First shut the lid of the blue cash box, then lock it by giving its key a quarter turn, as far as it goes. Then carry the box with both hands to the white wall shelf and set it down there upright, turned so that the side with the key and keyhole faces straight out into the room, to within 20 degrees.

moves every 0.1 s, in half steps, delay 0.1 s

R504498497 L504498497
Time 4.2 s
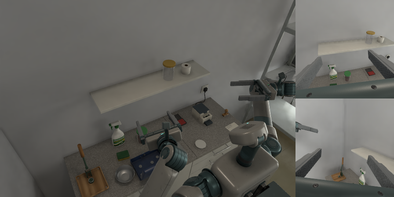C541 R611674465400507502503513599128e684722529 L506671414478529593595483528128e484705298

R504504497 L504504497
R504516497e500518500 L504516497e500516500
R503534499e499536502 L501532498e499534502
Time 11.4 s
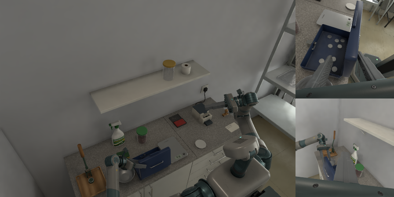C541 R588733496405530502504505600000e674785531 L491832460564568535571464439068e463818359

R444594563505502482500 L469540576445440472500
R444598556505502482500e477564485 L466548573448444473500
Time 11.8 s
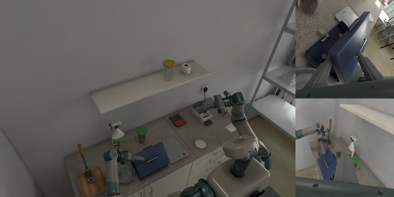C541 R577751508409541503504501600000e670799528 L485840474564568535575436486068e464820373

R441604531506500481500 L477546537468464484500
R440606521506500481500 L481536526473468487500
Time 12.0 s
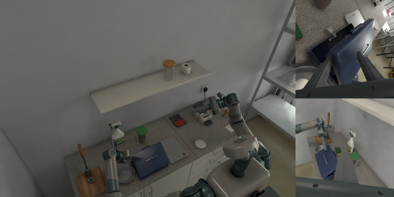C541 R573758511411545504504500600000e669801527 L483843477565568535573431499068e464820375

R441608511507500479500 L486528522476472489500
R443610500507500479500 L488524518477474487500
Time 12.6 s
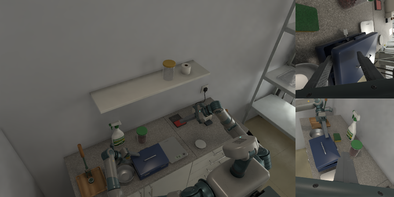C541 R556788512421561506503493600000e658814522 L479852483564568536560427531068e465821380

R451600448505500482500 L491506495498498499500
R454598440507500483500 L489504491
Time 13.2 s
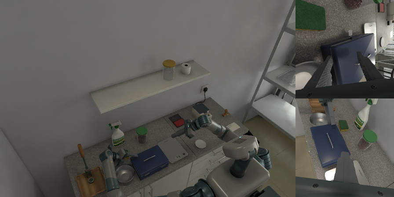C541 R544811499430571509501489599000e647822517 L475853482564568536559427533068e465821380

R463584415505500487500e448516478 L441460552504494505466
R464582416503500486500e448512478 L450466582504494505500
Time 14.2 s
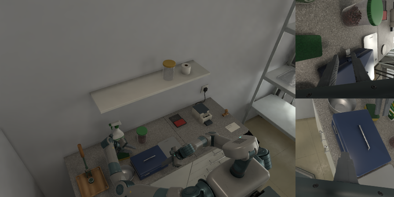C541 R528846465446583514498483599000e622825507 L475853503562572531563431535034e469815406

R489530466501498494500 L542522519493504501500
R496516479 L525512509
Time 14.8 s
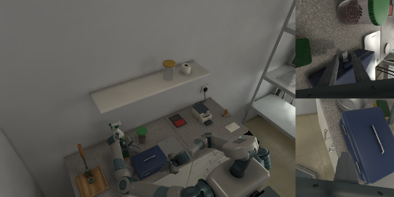C541 R525853458449585514497482598000e616824504 L483858507562574525565433537034e473816411

hold
hold
R504496497
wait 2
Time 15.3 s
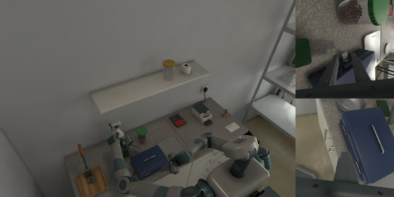C541 R525853458449585514497482598000e616824504 L483858507562574525565433537034e473816411

hold
R503504499 L508504498501502498500
R503510502 L513510498501502494500
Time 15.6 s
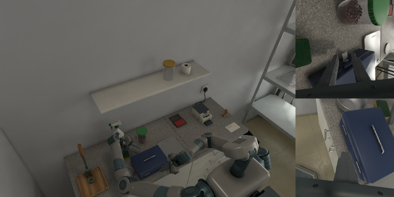C541 R525852458449585514497482598000e616824504 L483858507562574525565433537034e473816411

R503520504 L522520498500506488500
R503528504 L527528501500506484500
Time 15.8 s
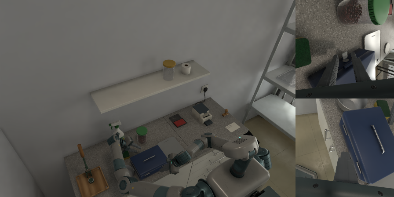C541 R525853458449585514497482598000e616825504 L483859507563573525564432536034e473817412

R502538505 L533530502501506487500
R503544506 L534530505500504491500
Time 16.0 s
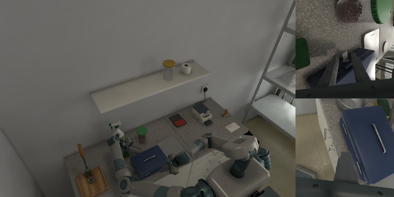C541 R525855458449585514497482598000e617826504 L485861507567570523562430535034e474818413

R503542506 L532526504500502496500
R504538505 L528522507
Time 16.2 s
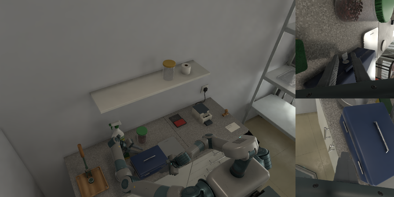C541 R525859459449585514497482598000e619827503 L488864508570568523560427534034e476819414

R503528504 L523516504
R501522503 L517512503500500500496
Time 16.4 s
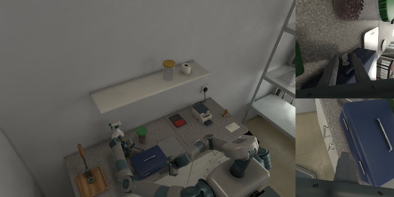C541 R525862459449585514497482598000e620829503 L490866508571567522559427534034e477820415

R502512501 L511506501
L507502499500500500496
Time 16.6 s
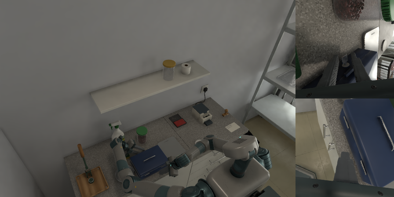C541 R525865460449585514497482598000e621830503 L491868509571567522559427534030e478821415

hold
L503498499500500500496
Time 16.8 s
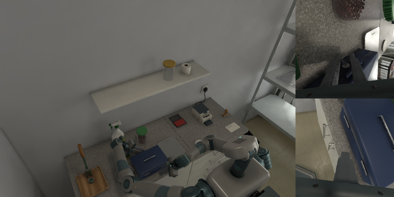C541 R525866460449585514497482598000e622830503 L492868509571567522559427534026e478821415

R503498499 L503496499
L503496499500500500496
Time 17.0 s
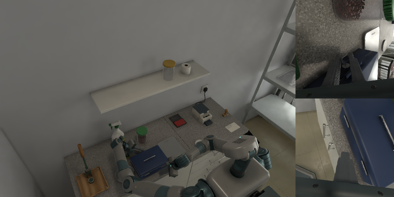C541 R525866460449585514497482598000e622830503 L492868509571567522559427534022e478821415

hold
L504498497499500502496
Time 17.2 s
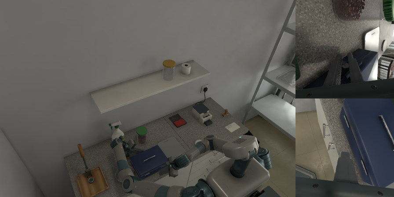C541 R525866460449585514497482598000e622830503 L492868509571567522559427534018e478821415

hold
L503498499500500500496
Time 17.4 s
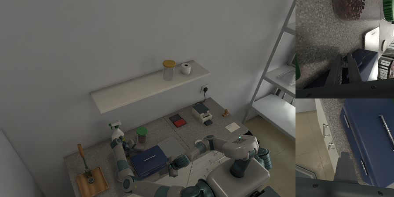C541 R525866460449585514497482598000e622830503 L492868509571567522559427534014e478821415

hold
L503498499500500500497
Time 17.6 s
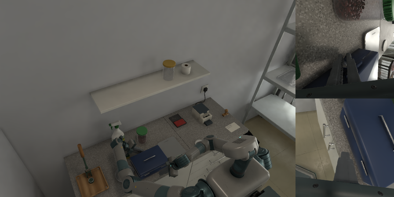C541 R525866460449585514497482598000e622830503 L492868509571567522559427534010e478821415

hold
L504498497500500500497
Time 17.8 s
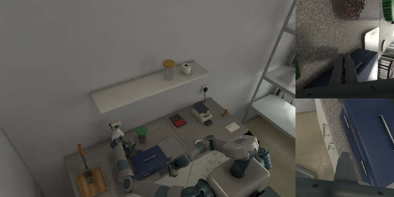C541 R525866460449585514497482598000e622830503 L492868509571567522559427534004e478821415

hold
L504498497499500502500
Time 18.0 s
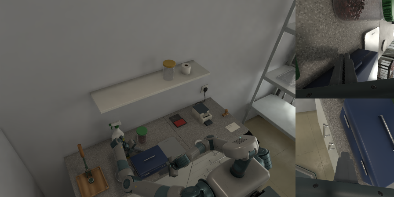C541 R525866460449585514497482598000e622830503 L492868509571567522559427534002e478821415

L504498497496500507500
L501498498492500514500
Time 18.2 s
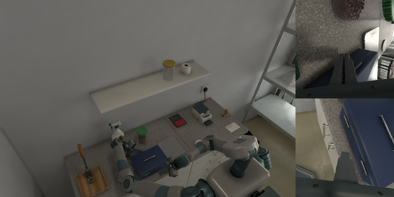C541 R525866460449585514497482598000e622830503 L492868509571567522559427534003e478821415

R503498499 L501500498486500524505
L501500498481500533500
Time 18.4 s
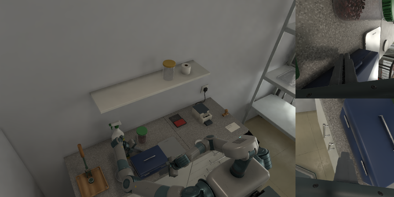C541 R525866460449585514497482598000e622830503 L492868509569570521561429535003e478821415

L500500496477500542500
L500500496475500545500
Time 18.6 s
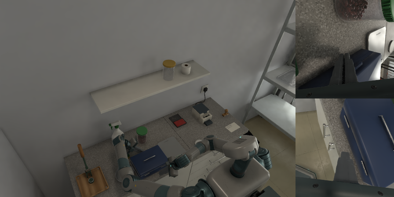C541 R525866460449585514497482598000e622830503 L492868509562576517567437538003e477819416

L500500496474500547500e509472542
L497500496473500549500
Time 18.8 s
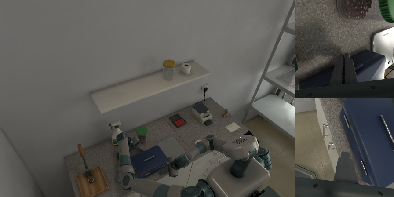C541 R525866460449585514497482598000e622830503 L492868509552585511575449542003e477816418

L497500496474500547500
L499500497475500545500
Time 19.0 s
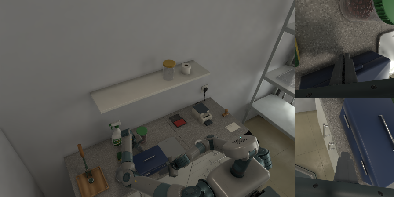C541 R525866460449585514497482598000e622830503 L491868509536593503582467546003e478813423

L499500497477500542500
L499500497480500537500
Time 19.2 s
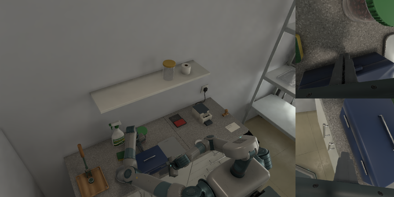C541 R525866460449585514497482598000e622830503 L491868508526596497585478548003e479812425

L500500496483500530500
L500500496487500523500e518478538
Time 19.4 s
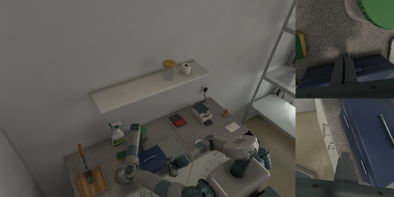C541 R525866460449585514497482598000e622830503 L491868508515598491587491549003e481809429

L500500496491500516500
L500500496494500510500e505480519
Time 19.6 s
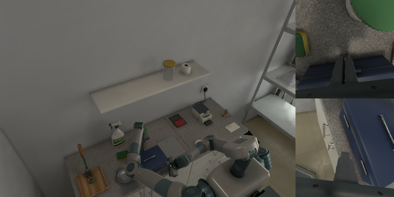C541 R525866460449585514497482598000e622830503 L491868508508599487587500549003e482808432

hold
hold
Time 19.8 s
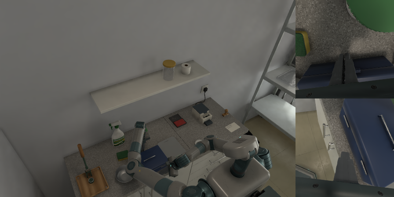C541 R525866460449585514497482598000e622830503 L491868508505599485587503549003e482807433

L502500497498498503505
hold
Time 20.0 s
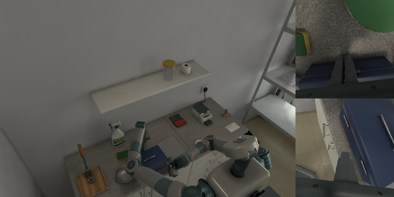C541 R525866460449585514497482598000e622830503 L491868508504599485587504549003e482806433

hold
hold
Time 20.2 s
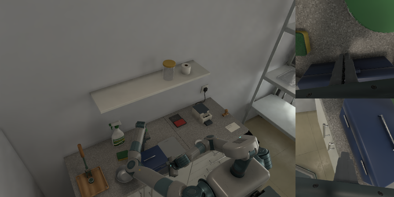C541 R525866460449585514497482598000e622830503 L491868508504599485587505549003e482806433

hold
hold
L501498498500500500500
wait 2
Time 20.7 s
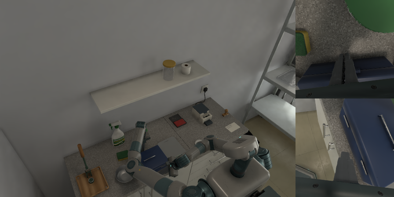C541 R525866460449585514497482598000e622830503 L491868508504599485587504549003e482806433

hold
L501498498500500500500
